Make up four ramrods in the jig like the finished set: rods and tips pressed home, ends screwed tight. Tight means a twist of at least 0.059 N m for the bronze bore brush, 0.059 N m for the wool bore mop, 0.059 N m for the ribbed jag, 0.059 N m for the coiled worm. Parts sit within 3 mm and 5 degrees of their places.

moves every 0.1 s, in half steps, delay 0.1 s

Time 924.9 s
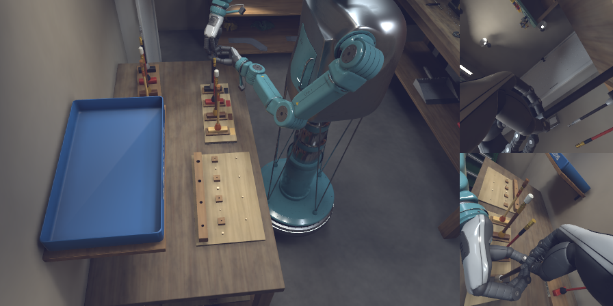C551 R493718564501600500450500413000t513542623i523548624m505558626e541644641 L492726569401500516484511402004t511480626i520462612m505459610e563717471

Rt499500500i500501500m500501500
Rt499499500
R498498499t500498500i500502500m500502500
Rt501498500i500503501m500502500
Rt501495500i501507501m500505500
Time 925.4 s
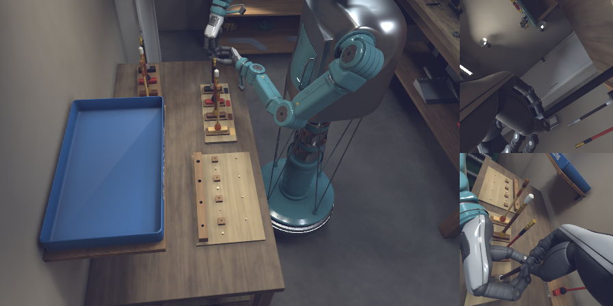C551 R493718564501600500450500413000t512540623i523548623m506560626e541644641 L492726568401500516485511402004t511480626i520462612m505459609e563718471

R500498500t502488501i501518502m500509500
R499494502t502488501i501522501m500508499
R497488501i501523500m501504499
R500470500i500509501
R500450500t501498500i500499501
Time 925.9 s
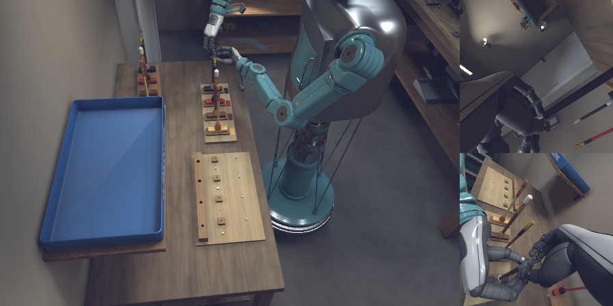C551 R493716564501600500450500413027t514528624i524570624m506569625e542643641 L492726569401500516484511402004t511480626i520462611m505460609e563718471

R503444499
R502452501
R500472500500500500500
Ri500499500
hold
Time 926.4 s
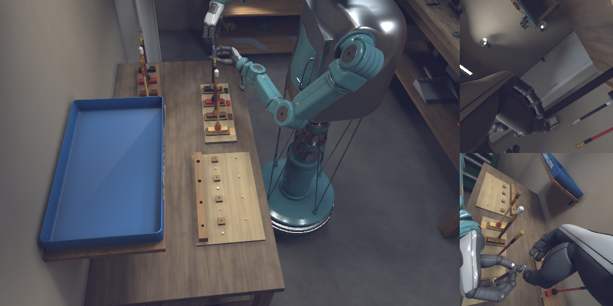C551 R493705564500600500450500413028t515526624i524569625m507569625e544640643 L492726569401500515485511402004t511480626i520462611m505460609e563718471

hold
Lt503513498i500500501m500501501
Lt508521498m500501502
Lt511524498i500499501m500500503
Lt508519498m500499501
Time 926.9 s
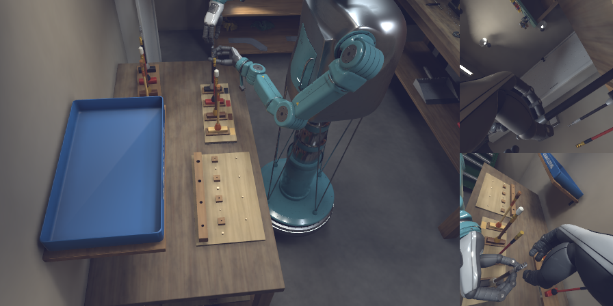C551 R493705564500600500450500413028t515526624i524568625m507569625e544640643 L492726569401500515485511402017t516493624i520462612m505461610e563718471

Lt499511499
Lt494504500m500500499
Lt493500500i500501499
hold
hold
